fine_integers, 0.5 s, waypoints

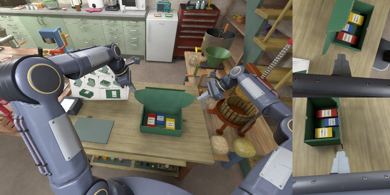R 616 -188 188, -4 58 -82, 100 8 0, 0. L 530 182 272, 10 -35 -93, -96 -29 0, 0. Base. Head 11 47. Camera 52 16 741, 67 14 -73, 20 -98 0
61577,-18835,18824,-17871,-19342,-5697,0,52993,18184,27159,23156,-17226,4324,0,0,0,0,2001,8120

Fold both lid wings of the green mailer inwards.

61761,-18492,18774,-17848,-19395,-5648,0,57734,23376,20182,19663,-18020,5993,0,14,-22,-6,1996,8120
